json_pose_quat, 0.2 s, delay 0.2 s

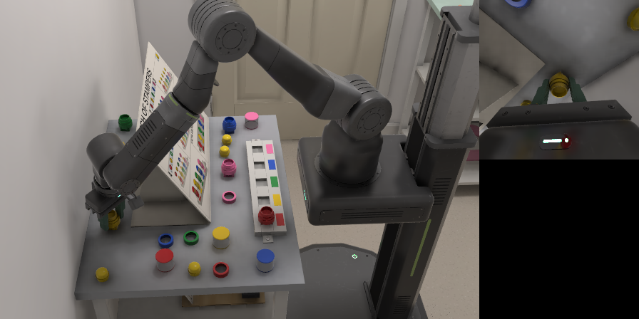R 643 122 27, 13 -11 -99, 63 77 0, 38. Base. Camera 385 1047 1013, -4 -75 -66, -100 5 0
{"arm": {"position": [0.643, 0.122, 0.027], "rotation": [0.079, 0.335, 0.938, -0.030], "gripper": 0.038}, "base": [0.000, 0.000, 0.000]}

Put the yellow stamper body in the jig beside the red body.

{"arm": {"position": [0.638, 0.136, 0.049], "rotation": [0.078, 0.287, 0.954, -0.025], "gripper": 0.033}}
